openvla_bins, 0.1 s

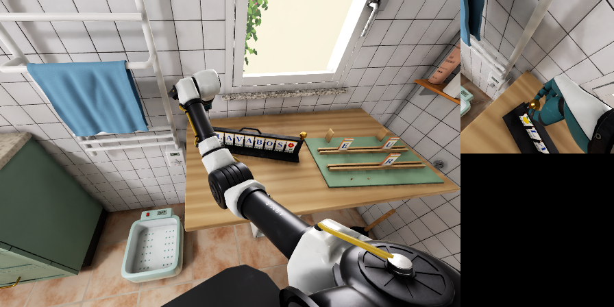R -122 -142 742, -2 70 72, -33 -68 65, 11, tips 15 29 124, 15 65 125, 7 45 63, -10 43 56, -22 42 51. Base. Camera 570, 2 -70 -72

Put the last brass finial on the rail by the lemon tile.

128 129 129 128 128 128 0 128 128 128 128 128 128 128 128 128 128 128 128 128 128 128 128 128 128
